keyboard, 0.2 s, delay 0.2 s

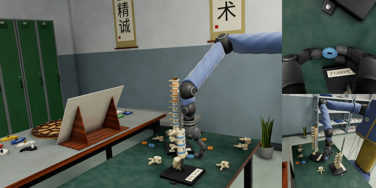R 219 593 1286, 0 100 0, -98 0 22, 37, tips 0 -31 158, 15 29 160, -15 29 160. Base. Camera 596, -1 18 98, 100 7 0

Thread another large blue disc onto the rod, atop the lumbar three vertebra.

> d10 r17 s1 e1 x15
